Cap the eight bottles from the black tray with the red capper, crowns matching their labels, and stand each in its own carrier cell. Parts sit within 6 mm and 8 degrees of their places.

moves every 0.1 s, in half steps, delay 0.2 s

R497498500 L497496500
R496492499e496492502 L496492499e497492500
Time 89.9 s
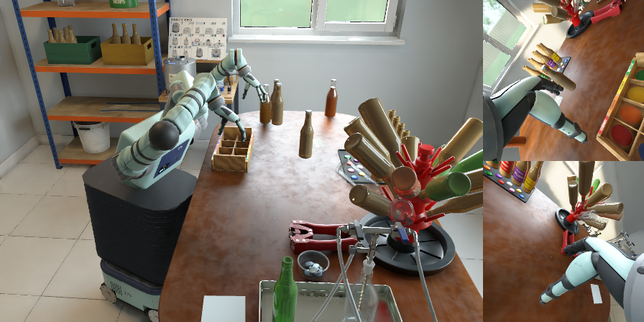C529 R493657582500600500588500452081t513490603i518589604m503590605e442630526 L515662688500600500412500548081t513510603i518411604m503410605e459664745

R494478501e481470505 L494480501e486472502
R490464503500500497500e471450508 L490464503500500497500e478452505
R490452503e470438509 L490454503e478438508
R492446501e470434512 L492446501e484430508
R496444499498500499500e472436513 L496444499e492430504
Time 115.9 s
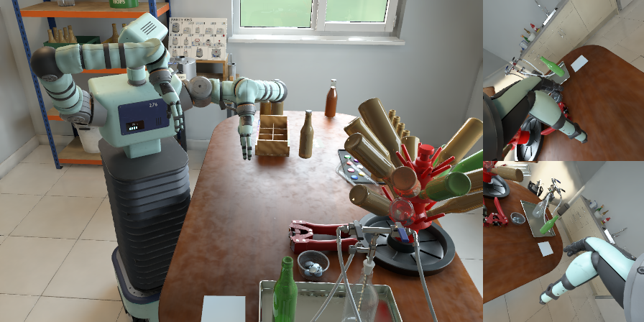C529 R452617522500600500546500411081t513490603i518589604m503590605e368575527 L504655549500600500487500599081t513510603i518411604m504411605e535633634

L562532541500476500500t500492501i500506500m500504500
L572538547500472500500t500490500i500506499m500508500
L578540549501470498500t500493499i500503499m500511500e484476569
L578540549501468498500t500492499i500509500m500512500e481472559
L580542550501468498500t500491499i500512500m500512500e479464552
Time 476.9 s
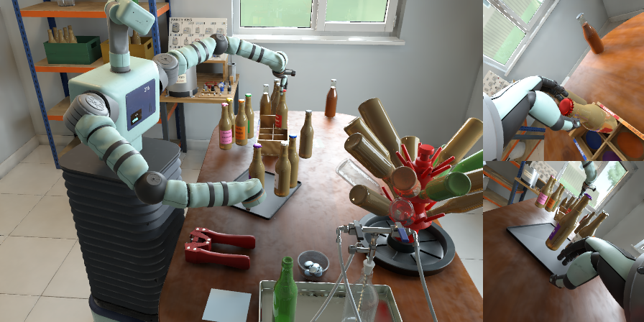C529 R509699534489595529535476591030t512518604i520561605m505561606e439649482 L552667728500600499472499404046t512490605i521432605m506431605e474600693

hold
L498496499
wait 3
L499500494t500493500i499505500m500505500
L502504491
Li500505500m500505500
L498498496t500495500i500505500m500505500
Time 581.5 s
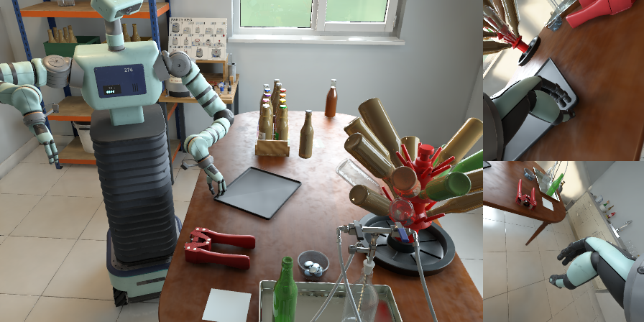C529 R349654534500600500559500419030t512518604i520561605m505561606e267603582 L477718579500600500415500552014t513474604i520447605m505447605e482675663

L502498501
L502500501
hold
L499498502
L499498502
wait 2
Lt500498500i500503500m500502500
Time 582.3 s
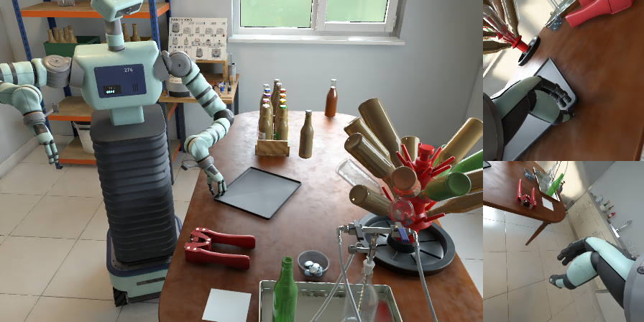C529 R349654534500600500559500419030t512518604i520561605m505561606e267603582 L477719579499600500415500552014t513474604i520447605m505447605e482675663

Lt500495500i500505500m500504500
Li500506500m500504500
Lt500496500i500506500m500504500
Lt500496500i500506500m500505500
Lt500496500
L499500502t500496500i499501499m500505500
Lt501495498i499505498m500502499
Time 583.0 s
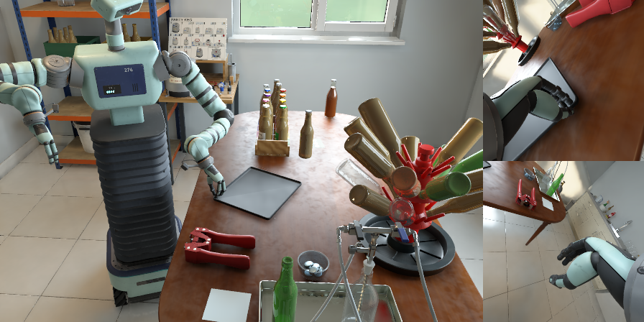C529 R349654534500600500559500419030t512518604i520561605m505561606e267603582 L477719579499600500415500552002t513468604i521454606m505453605e482675663

Lt502483493i497510496m499506496
Lt504473486i496515494m499511493
Lt504471484i495516492m499512492
Li495517492m498512493
B508504506
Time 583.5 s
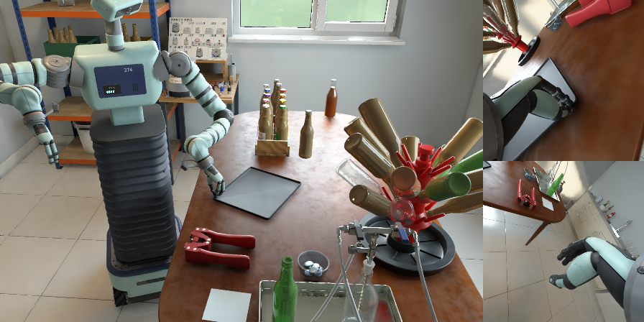C529 R349654534500600500559500419030t512518604i520561605m505561606e267603582 L476719579500600500415500552000t513466604i520456606m507456604e482675663

Lt504475486 B522510516
Lt504476487i495512494 B535516526
B543521533
L511506493 B547524537
B546523535
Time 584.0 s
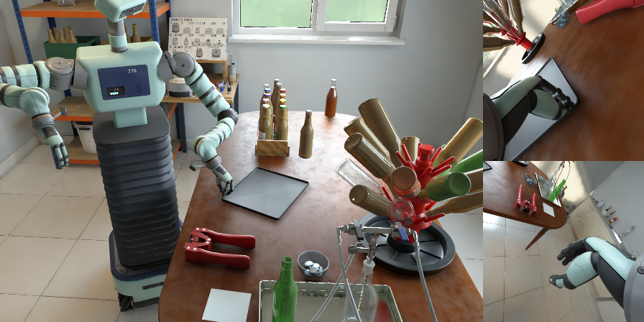C529 R363654525500600499563499423030t512518604i520561605m505561606e277604570 L488718577500600499412500547000t512462603i520461604m504458603e488675660

B539519530
Lt505476486 B528513521
B513506510
hold
hold
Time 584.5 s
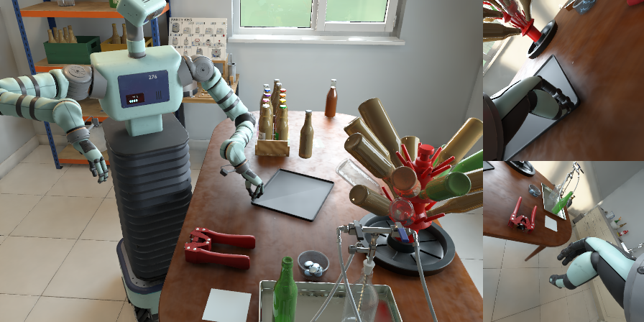C529 R396654507499600500571500430030t512518604i520561605m505561606e305603542 L514718572499600500407499538000t512463603i520462604m504458603e504675656

Lm500511494
hold
hold
hold
hold
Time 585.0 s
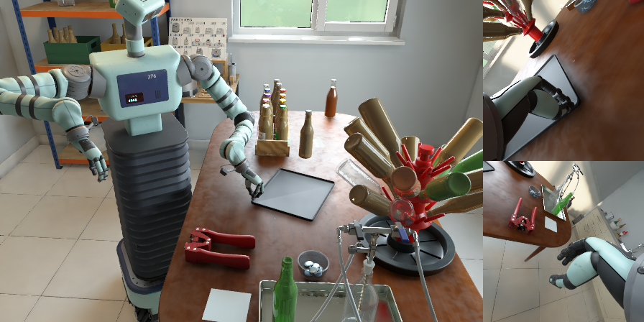C529 R395654508500600500571500430030t512518604i520561605m505561606e306603541 L513718573500600500407500537000t512462603i520462604m506458604e505675656

hold
L502492501
L502488501t504477488m498510494
L499486502500506500500t503485493i497504498m499506496
L493484505500512500500t501500499i499494500m499497499
L491484505501516498500t500512502i500488501m499491501
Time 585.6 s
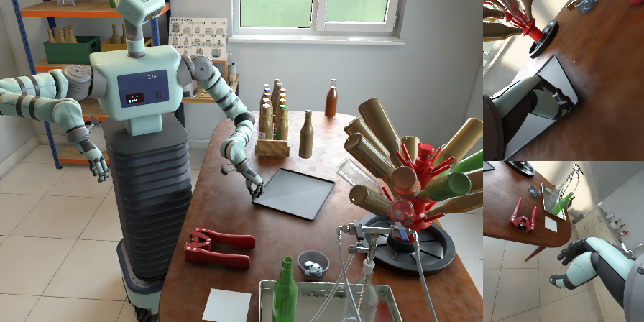C529 R395654507500600500571500430030t512518604i520561605m505561606e306604541 L514717573499600500407499537000t512462603i520462604m506458604e505675656

L492490504500514500500t500513502i501489500m500490501
L495496503500508500500t500511502m500493502
L499498502
Li500498500
hold
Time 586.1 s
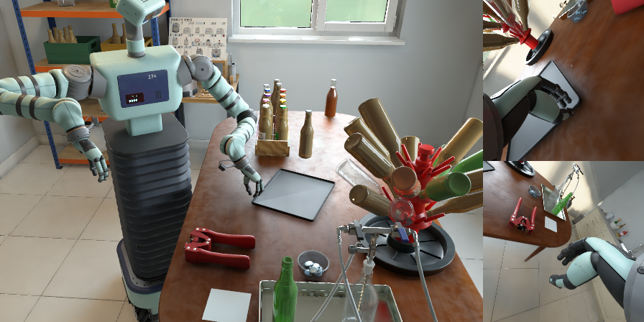C529 R395654508500600500571500430030t512518604i520561605m505561606e306603541 L512715573500600500412500547011t513472604i520449605m506448605e507673658

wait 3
L499498502
hold
hold
L502504501
L504512501497500500500
L504514501
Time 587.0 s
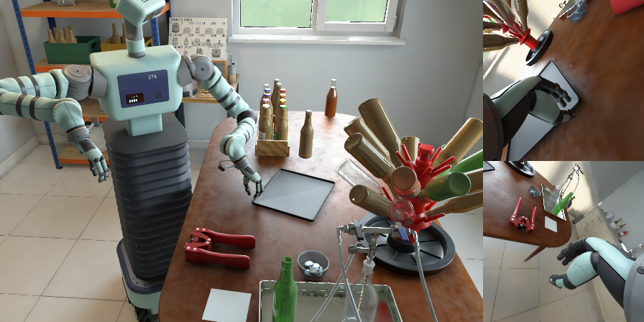C529 R395654507500600500571500430030t512518604i520561605m505561606e306603541 L512715573500600500412500547015t513474604i520447605m506447605e507673658

L502512501
L499510502
L499506502
L499502502
hold
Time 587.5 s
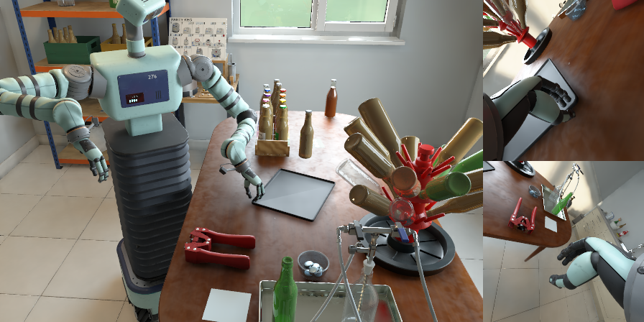C529 R395654508500600500571500430030t512518604i520561605m505561606e306603541 L513719573500600499412500547015t513474604i520447605m506447605e507673658

hold
Lt500495500i500504500m500505500
hold
Lt500495500i500504500m500505500
Lt500496500i500505500m500505500
Lt500496500m499500500
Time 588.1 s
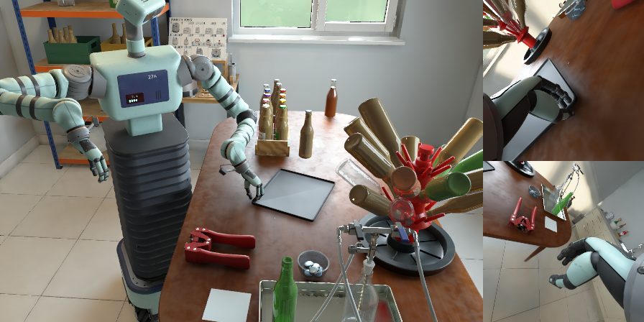C529 R395654507500600500571500430030t512518604i520561605m505561606e306603541 L513719573500600499412500547007t513470604i520450605m506451605e507673658

Lt500496500i500505500m500499500
Lt500498500i500505500
L500500500t501494498i499502499m500504499
Lt502482492i497507496m499509496
L500502503t504472485i496511494m499513493
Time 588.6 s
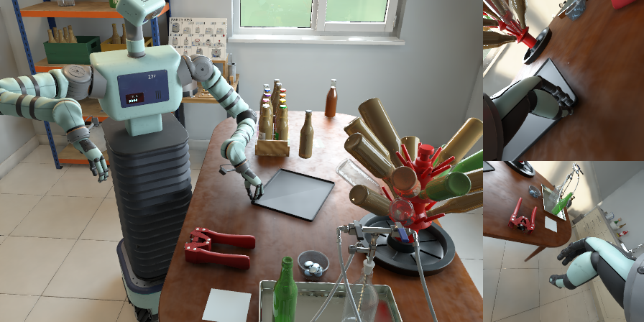C529 R395654508500600500571500430030t512518604i520561605m505561606e306603541 L513719573500600499412500547002t513468605i521455606m505452605e507673658

Lt504472484i497513493m499512493
L500500503t504473485i498514493m499513493
hold
Li496513494
hold
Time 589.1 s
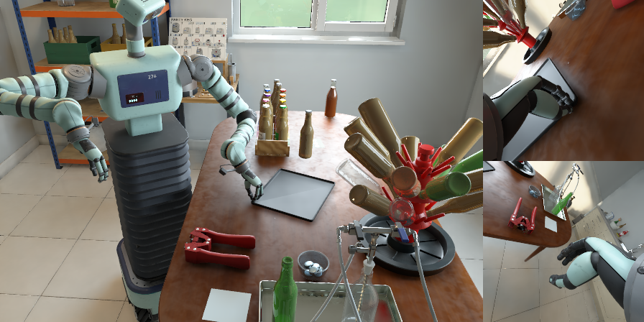C529 R395654508500600500571500430030t512518604i520561605m505561606e306603541 L513719573500600499412500547000t513465604i522456604m504455604e507673658

L503500500500498500500
L511500499
L521500496500494500500
L533500493500492500500
L543502491500490500500
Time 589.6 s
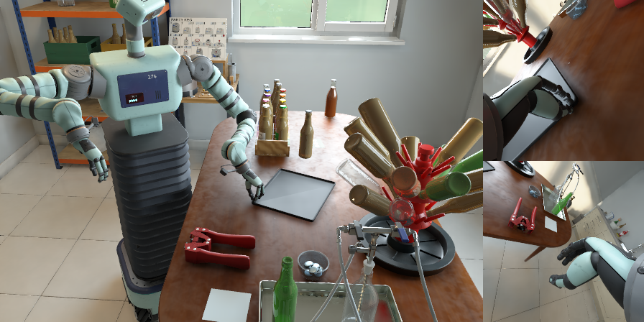C529 R395654508500600500571500430030t512518604i520561605m505561606e306603541 L514720572500600499411500546000t513466604i522457604m502456604e507673658

L550502491500488500500
L556500493501488498500
L558500495501488498500
L558500497500488500500
L558502500500488500500
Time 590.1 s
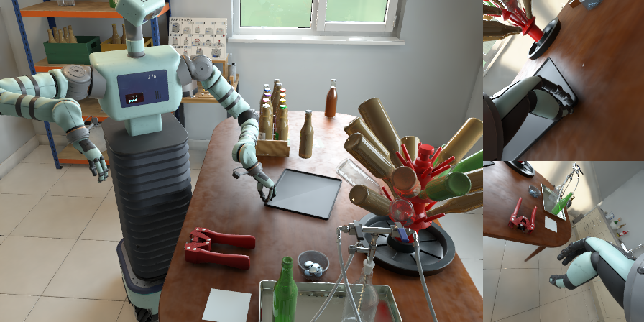C529 R395654507500600500571500430030t512518604i520561605m505561606e306603541 L526720569500600500407500537000t513466604i522457604m502457604e509672654

L553500501500488500500t503471484i494512494
L546500503500490500500
L539500503498494499500
L529500505500496497500
L519500505501496498500
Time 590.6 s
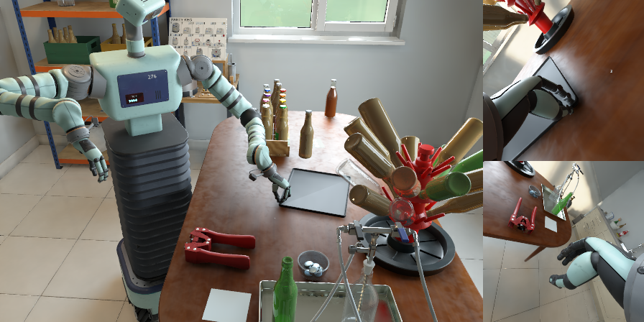C529 R395654507500600500571500430030t512518604i520561605m505561606e306603541 L540720569499600499404500527000t513467604i523458604m502457604e511669651

L508500503500498500500
hold
Lt502471484i493513493m502512493
hold
L508500503
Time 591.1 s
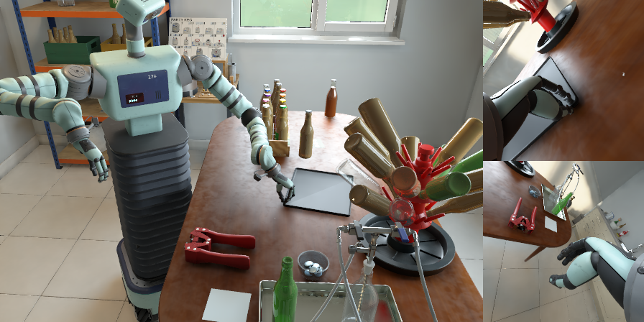C529 R395654507500600500571500430030t512518604i520561605m505561606e306603541 L543720569500600499403500525000t513467604i523458604m502457604e512668650

L515502504500496500500i495513493m500510494
L526502505500492500500
L537500508500490500500
L550502511500490500500m499509495
L559502513500488500500
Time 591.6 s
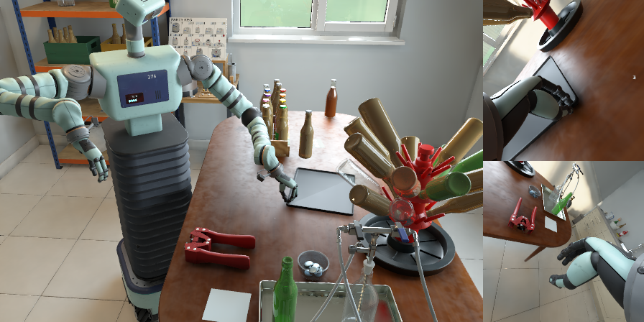C529 R395654508500600500571500430030t512518604i520561605m505561606e306603541 L547720570500600499402500522000t513466604i521457604m505456604e513668649

L563502517500488500500
L565500521500490500500
L565502524501490498500t503471484m499511494
L564502525501490498500
L560502527500492500500m499510495
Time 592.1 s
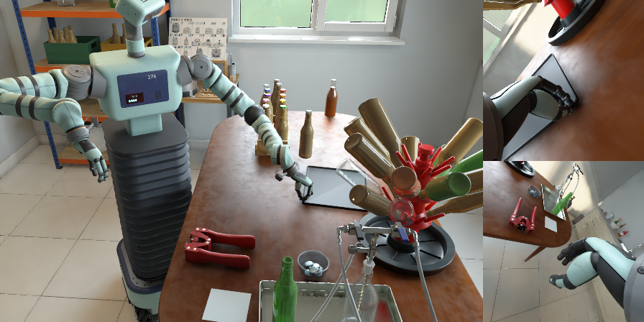C529 R395654507500600500571500430030t512518604i520561605m505561606e306603541 L563720573500600500401500512000t512466604i521457604m505456604e515664647

L561502530500494500500m498508496
L561502533498494499500
L560502534498494499500
L559502539
L556502542501498498500
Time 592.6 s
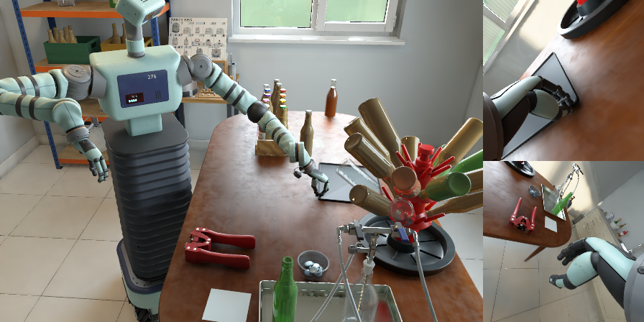C529 R395654507500600500571500430030t512518604i520561605m505561606e306603541 L579720580500600499400500505000t513466604i521457604m507456604e519660645

L553502542500498500500
L552502544500498500500
L551502545
L548502548t504471484m497509496
L546502552500504500500
